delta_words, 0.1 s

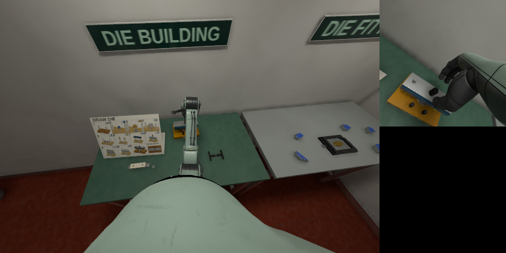R -30 668 605, 0 100 -1, -15 1 99, 50, tips 19 21 149, 31 91 150, 8 90 150, -13 48 80. Base. Head -6 52. Camera 846, 0 79 61, 100 0 0

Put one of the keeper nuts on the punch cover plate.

R right 0 open 1t500500500i500502500m500500500r500500499
